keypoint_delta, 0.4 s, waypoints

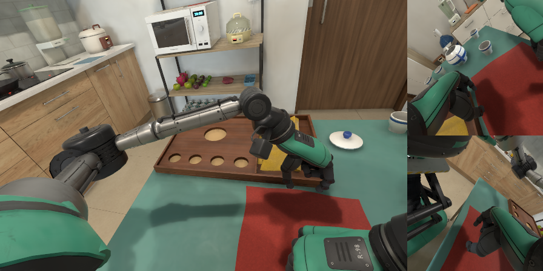R 96 369 79, -2 100 -2, -95 -1 30, 26, tips 15 19 124, 15 75 125, 6 44 74, -10 40 66, -22 39 60. L 160 367 267, 0 100 -3, -95 1 30, 26, tips 15 -19 124, 15 -75 126, 6 -44 74, -10 -40 66, -22 -39 60. Base. Head 39 24. Camera 425, -10 59 80, 98 17 0

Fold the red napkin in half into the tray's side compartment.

R500508500496500501504500499t500500500i500500500m500500499r500500499l501500499 L500508500504500499496500501t500500500i500500500m500500500r500499499l500500499 B500499500
